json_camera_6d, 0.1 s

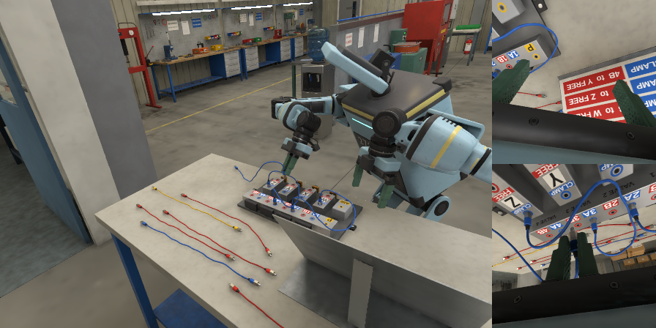R 155 28 1114, -40 91 9, 57 32 -75, 11. L 352 82 825, -9 91 40, 24 41 -88, 110. Base. Camera 686, -10 -89 -45
{"right": {"position": [0.155, 0.028, 1.114], "rotation": [0.716, 0.253, 0.651, 0.571, 0.325, -0.754], "gripper": 0.011}, "left": {"position": [0.352, 0.082, 0.825], "rotation": [0.965, -0.016, 0.260, 0.244, 0.414, -0.877], "gripper": 0.110}, "base": [0.000, 0.000, 0.000]}

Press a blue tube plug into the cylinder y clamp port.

{"right": {"position": [0.158, 0.050, 1.124], "rotation": [0.715, 0.251, 0.652, 0.571, 0.328, -0.753], "gripper": 0.000}, "left": {"position": [0.352, 0.082, 0.825], "rotation": [0.965, -0.017, 0.260, 0.244, 0.414, -0.877], "gripper": 0.110}, "base": [0.000, 0.000, 0.000]}
